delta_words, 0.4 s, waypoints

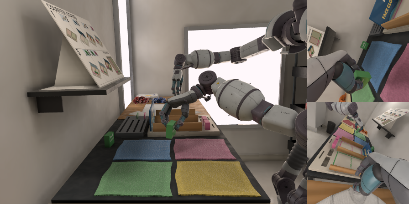R 168 255 1726, -1 100 1, -40 0 -92, 25, tips 21 35 153, 30 81 155, 6 81 155. L 70 296 1035, -32 83 -46, 92 17 -35, 22, tips 22 -35 153, 30 -77 154, 5 -77 155. Base. Camera 434, -1 18 98, 100 4 0

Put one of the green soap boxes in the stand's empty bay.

R right 0 close 1t500500500i500501500m500500500 L right 98 up 11 away 128 tipnear 1 ccw 13 tipright 1 close 15t500482495i500510497m501507498 B500500500
